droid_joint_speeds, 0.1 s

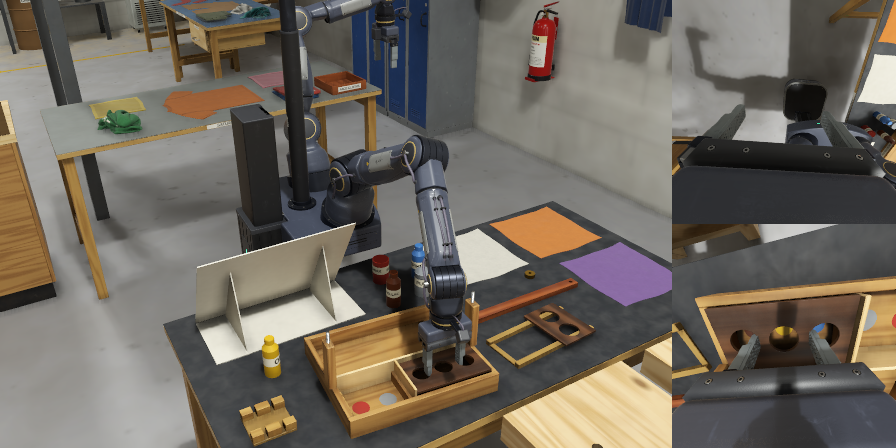R joints 79 44 -28 66 27 54 -17, 23 -746 63, 0 -1 -100, -100 5 0, 69. L joints -8 8 3 73 -21 103 7, 407 271 483, 0 0 -100, 0 -100 0, 110. Torso joints 590. Base. Camera -620 -1711 1060, 33 81 -48, 92 -40 -4

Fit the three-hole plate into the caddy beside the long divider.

[0.00, 0.03, 0.00, -0.04, 0.00, 0.01, 0.02, 0.43, 0.00, 0.00, 0.00, 0.00, 0.00, 0.00, 0.00, 0.00, 0.000, 0.000, 0.000, 0.00]
